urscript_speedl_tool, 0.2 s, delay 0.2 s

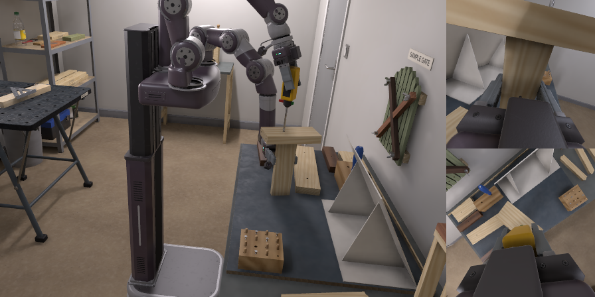R 245 299 1219, 33 92 -20, -52 0 -85, 46. L 253 578 1230, 17 -3 -99, -99 0 -17, 70. Base. Camera 1572, 2 41 91, 100 -6 0

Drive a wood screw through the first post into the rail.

speedl(in_tool([0.000, 0.000, 0.000, 0.00, 0.00, 0.00]), a=5) # right
rq_move(157) # right
speedl(in_tool([0.000, 0.000, 0.000, 0.00, 0.00, 0.00]), a=5) # left
rq_move(94) # left
set_base([0.000, 0.000, 0.00])
